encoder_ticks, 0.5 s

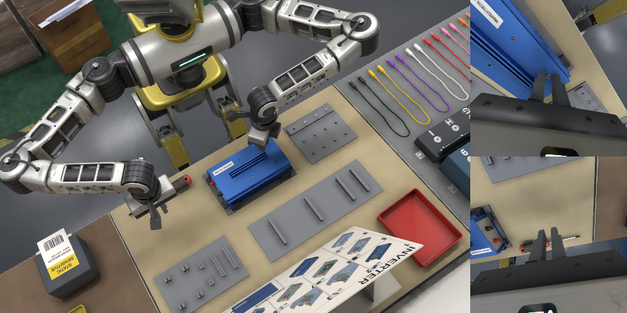R joints 91 64 -84 121 -86 96 -125, 368 -250 120, 0 0 -100, 5 -100 0, 11. L joints 101 34 -104 128 -87 78 131, 313 90 72, 0 0 -100, -63 78 0, 14. Torso joints 339. Base. Camera 835 -209 1155, -43 17 -89, 48 87 -7
3083,2778,1098,3430,1072,3139,624,11,3200,2435,865,3500,1055,2938,3538,14,339,0,0,2048

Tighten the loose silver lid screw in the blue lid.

3083,2778,1098,3430,1072,3139,625,11,3198,2436,866,3500,1054,2939,3501,0,339,0,0,2048
